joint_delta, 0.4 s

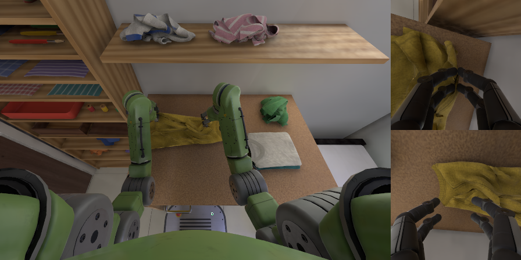R joints -14 -13 64 76 125 140 38, 530 -89 918, 29 5 -96, -19 98 0, 60, tips 18 -38 146, 18 38 147, -18 38 146, -18 -38 146. L joints 1 -3 35 99 40 -124 -132, 578 220 914, 51 6 -86, 85 11 52, 0, tips 18 8 146, 18 -5 145, -18 -8 146, -18 8 147. Torso joints 664. Base. Head 0 57. Camera 107 2 1497, 54 0 -84, 0 -100 0

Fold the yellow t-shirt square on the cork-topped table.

R500495502504499501499501t500500500m500500500r500500500 L497492514510510482512500t500475485i500530480m500534478r500465476 B500500500
